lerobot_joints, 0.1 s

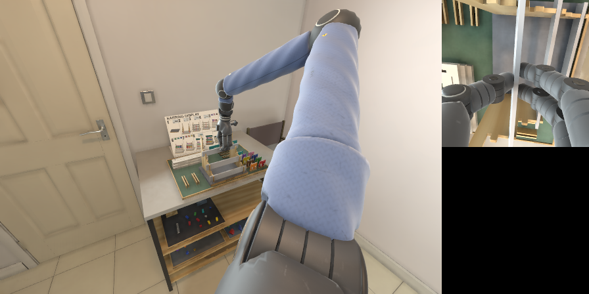R joints 5 122 -32 100 -53 23 -46, 497 -872 171, 10 -6 -99, -82 57 -12, 0, tips 0 -11 175, 15 11 177, -15 11 177. Torso joints 611. Base. Head -62 28. Camera 94 -90 654, 41 -77 -48, -88 -47 0
{"j1.pos": 4.7, "j2.pos": 122.3, "j3.pos": -31.8, "j4.pos": 100.1, "j5.pos": -53.0, "j6.pos": 22.7, "j7.pos": -45.7, "grip.pos": 0, "thumb_x.pos": 0.0, "thumb_y.pos": -11.1, "thumb_z.pos": 175.4, "index_x.pos": 15.2, "index_y.pos": 11.0, "index_z.pos": 177.4, "middle_x.pos": -15.2, "middle_y.pos": 10.8, "middle_z.pos": 177.5, "t1.pos": 611.0, "forward.pos": 0.0, "left.pos": 0.0, "turn_left.pos": 0.0, "pan.pos": -62.1, "tilt.pos": 28.4}

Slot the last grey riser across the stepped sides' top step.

{"j1.pos": -1.5, "j2.pos": 122.4, "j3.pos": -27.7, "j4.pos": 95.9, "j5.pos": -56.1, "j6.pos": 28.1, "j7.pos": -47.7, "grip.pos": 0, "thumb_x.pos": 0.0, "thumb_y.pos": 13.0, "thumb_z.pos": 163.1, "index_x.pos": 15.2, "index_y.pos": -11.0, "index_z.pos": 166.4, "middle_x.pos": -15.2, "middle_y.pos": -11.0, "middle_z.pos": 166.5, "t1.pos": 611.0, "forward.pos": -0.1, "left.pos": 0.0, "turn_left.pos": 0.0, "pan.pos": -62.0, "tilt.pos": 28.4}
